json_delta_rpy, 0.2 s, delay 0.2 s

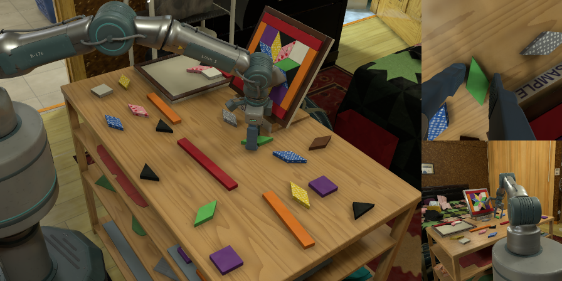R 577 -532 21, 21 12 -97, 84 49 24, 46. Base. Camera -348 -1160 840, 60 52 -61, 66 -75 2

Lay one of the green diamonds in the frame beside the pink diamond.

{"arm": {"position": {"x": 0.1, "y": -0.4, "z": -0.2}, "grip": 0.38}}
